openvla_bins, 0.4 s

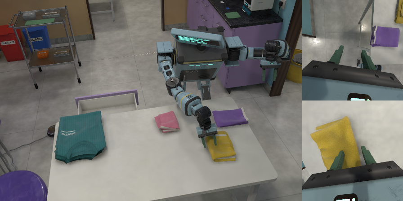R 347 259 1728, 27 88 38, -96 24 12, 53. L 748 -137 1862, 3 94 33, -100 2 5, 55. Base. Camera 2172, -5 -76 -65

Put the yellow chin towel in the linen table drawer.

128 129 129 128 128 128 123 128 128 128 128 128 128 127 128 128 128
